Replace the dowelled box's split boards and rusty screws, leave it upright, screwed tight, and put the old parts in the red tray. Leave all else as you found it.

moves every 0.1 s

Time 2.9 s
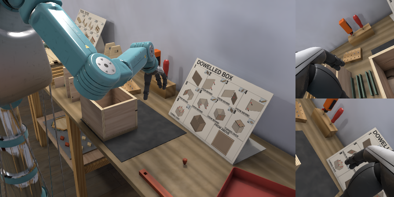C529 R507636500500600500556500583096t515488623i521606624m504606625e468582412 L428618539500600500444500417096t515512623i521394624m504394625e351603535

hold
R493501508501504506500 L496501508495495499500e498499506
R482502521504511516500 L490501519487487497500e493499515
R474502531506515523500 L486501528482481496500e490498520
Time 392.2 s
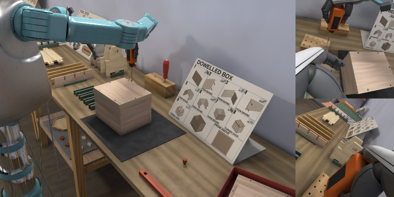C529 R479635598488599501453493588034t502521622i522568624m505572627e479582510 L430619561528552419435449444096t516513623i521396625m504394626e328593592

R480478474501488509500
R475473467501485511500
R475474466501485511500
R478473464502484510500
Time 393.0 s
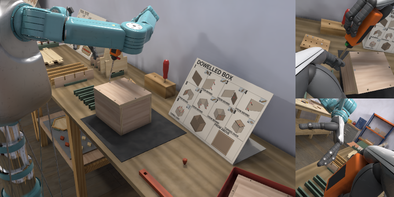C529 R463614568465594497425474560034t502521622i522568624m505572627e486580489 L430618561528552419435449444096t516513623i521396625m504394626e328593592

R495472454504483502500
R498473454504483500500
R500476452503483498500
R502483450503483497500
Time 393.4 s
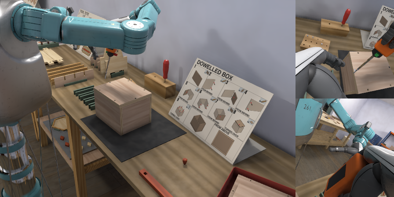C529 R462603549467594495413471539034t502521622i522568624m505572627e488575477 L430618561528552419435449444096t516513623i521396625m504394626e328593592

R503490449503483496500
R503494450503483494500
R504496452502483492500
R505498454501483491500
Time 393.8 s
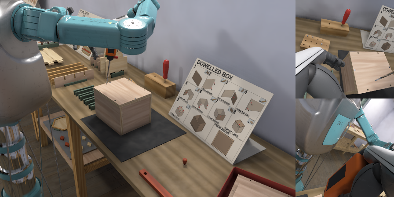C529 R463600528477597492404478516034t502521622i522568624m505572627e488571464 L430618561528552419435449444096t516513623i521396625m504394626e328593592

R505499456500484491500
R505502457500484490500
R505506460500485491500
R504508474500490494500
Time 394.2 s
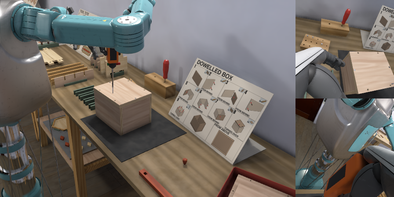C529 R466602510492599490401492493034t502521622i522568624m505572627e485566452 L430618561528552419435449444096t516513623i521396625m504394626e328593592

R502508490
R500505499
R500502501t509536489i498484495
R500500500
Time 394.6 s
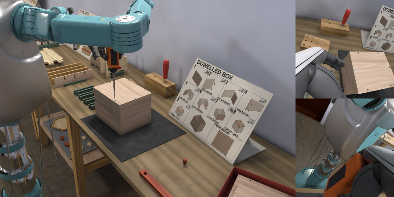C529 R466605508495599489401494490034t502521622i522568624m505572627e484565450 L430619561528552419435449444096t516513623i521396625m504394626e328593592

hold
hold
hold
hold
hold
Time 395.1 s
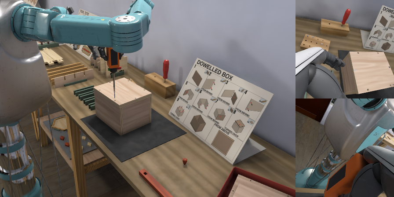C529 R466605508495599489401494490034t501522622i521569624m505573627e484565451 L430618561528552419435449444096t516513623i521396625m504394626e328593592

hold
hold
hold
hold
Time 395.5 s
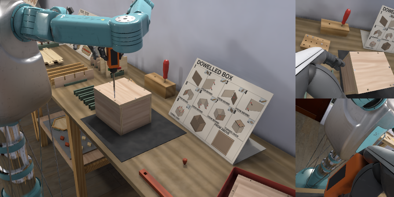C529 R466605508495599489401494490034t501522622i521569624m505573627e484565451 L430619561528552419435449444096t516513623i521396625m504394626e328593592

hold
hold
hold
hold
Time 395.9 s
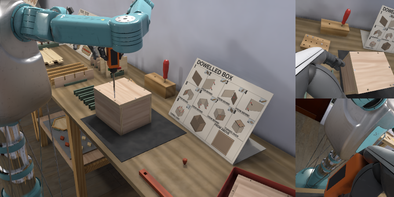C529 R466605508495599489401494490034t501522622i521569624m505573627e484565451 L430619561528552419435449444096t516513623i521396625m504394626e328593592

hold
hold
hold
hold
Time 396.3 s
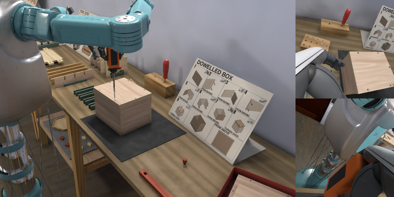C529 R466605508495599489401494490034t501522622i521569624m505573627e484565451 L430619561528552419435449444096t516513623i521396625m504394626e328593592

hold
hold
hold
hold
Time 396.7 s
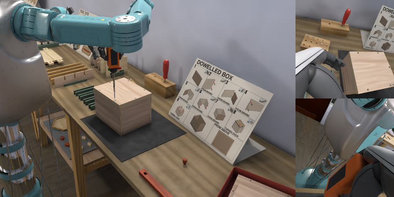C529 R466605508495599489401494490034t501522622i521569624m505573627e484565451 L430619561528552419435449444096t516513623i521396625m504394626e328593592

hold
hold
hold
hold
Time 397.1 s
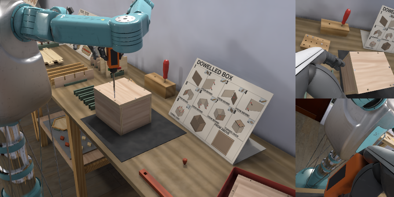C529 R466605508495599489401494490034t501522622i521569624m505573627e484565451 L430619561528552419435449444096t516513623i521396625m504394626e328593592

hold
hold
hold
hold
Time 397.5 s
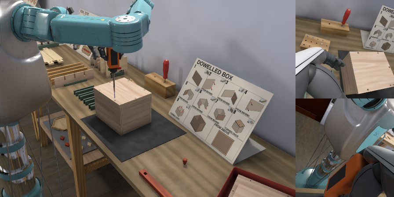C529 R466605508495599489401494490034t501522622i521569624m505573627e484565451 L430619561528552419435449444096t516513623i521396625m504394626e328593592

hold
hold
hold
hold
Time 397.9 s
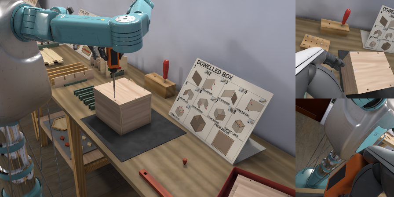C529 R466605508495599489401494490034t501522622i521569624m505573627e484565451 L430619561528552419435449444096t516513623i521396625m504394626e328593592

hold
R499502500
R499505499
R500507499
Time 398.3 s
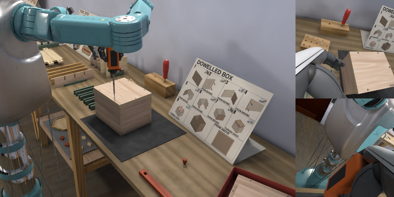C529 R466606508495599489401494490034t501522622i521569624m505573627e484565450 L430619561528552419435449444096t516513623i521396625m504394626e328593592

R500508499
R500510500
R500511500
R500511500
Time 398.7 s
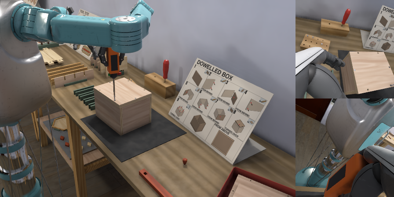C529 R466611508495599489401494490034t501522622i521569624m505573627e484565450 L430619561528552419435449444096t516513623i521396625m504394626e328593592

R500510500
R500506500
hold
hold
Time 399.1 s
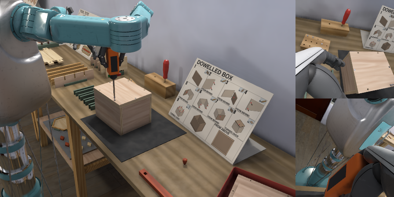C529 R466612508495599490401494490034t500522622i521569624m505573627e484565450 L430618561528552419435449444096t516513623i521396625m504394626e328593592

hold
hold
R500507500t510535489m499480493
R500510500
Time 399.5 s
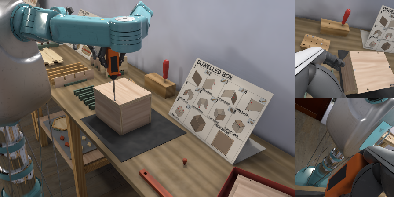C529 R466612508495599490401494489033t500522622i521568624m505573627e484565450 L430618561528552419435449444096t516513623i521396625m504394626e328593592

R501512500
R501514500t517536489m500479492
R502514500
R502514500
